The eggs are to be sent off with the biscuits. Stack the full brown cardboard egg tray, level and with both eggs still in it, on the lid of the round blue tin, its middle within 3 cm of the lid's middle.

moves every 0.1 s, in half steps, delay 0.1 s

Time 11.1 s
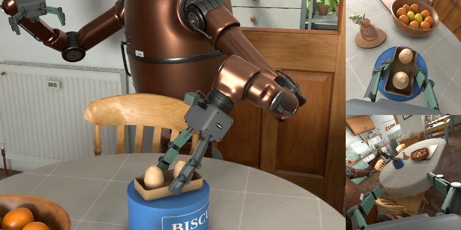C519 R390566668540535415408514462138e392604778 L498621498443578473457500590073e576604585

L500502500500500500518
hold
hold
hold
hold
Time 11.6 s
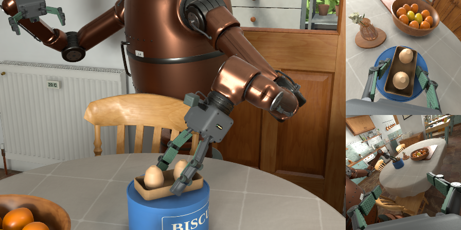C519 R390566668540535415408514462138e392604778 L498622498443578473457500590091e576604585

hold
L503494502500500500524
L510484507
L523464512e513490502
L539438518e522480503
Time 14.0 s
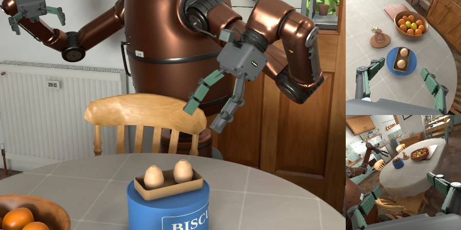C519 R390566668540535415408514462138e392604778 L516590507443578473457500590115e587591585

done
